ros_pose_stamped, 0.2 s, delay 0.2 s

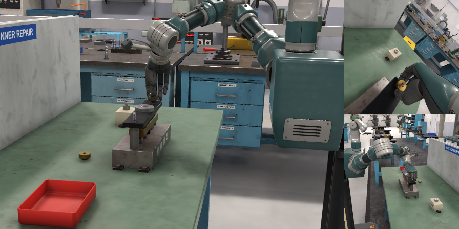R 463 -239 141, -1 2 -100, 32 -95 -2, 23, tips 16 28 124, 21 66 125, 4 67 125, -13 63 122, -27 65 109. Base. Camera 173 1201 450, 15 -96 -24, -99 -16 2
pose: {position: {x: 0.4630, y: -0.2390, z: 0.1409}, orientation: {x: -0.987, y: -0.161, z: 0.002, w: 0.009}}
gripper: {position: 0.0234}
thumb: {thumb_x: 0.0164, thumb_y: 0.0282, thumb_z: 0.1237}
index: {index_x: 0.0213, index_y: 0.0663, index_z: 0.1250}
middle: {middle_x: 0.0040, middle_y: 0.0668, middle_z: 0.1245}
ring: {ring_x: -0.0126, ring_y: 0.0633, ring_z: 0.1217}
little: {little_x: -0.0273, little_y: 0.0653, little_z: 0.1094}
base: {forward: 0.0000, left: 0.0000, turn_left: 0.000}

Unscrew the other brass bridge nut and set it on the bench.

pose: {position: {x: 0.4611, y: -0.2382, z: 0.1414}, orientation: {x: -0.809, y: -0.588, z: -0.003, w: 0.010}}
gripper: {position: 0.0080}
thumb: {thumb_x: 0.0154, thumb_y: 0.0472, thumb_z: 0.1187}
index: {index_x: 0.0203, index_y: 0.0543, index_z: 0.1220}
middle: {middle_x: 0.0040, middle_y: 0.0608, middle_z: 0.1235}
ring: {ring_x: -0.0126, ring_y: 0.0613, ring_z: 0.1217}
little: {little_x: -0.0273, little_y: 0.0633, little_z: 0.1094}
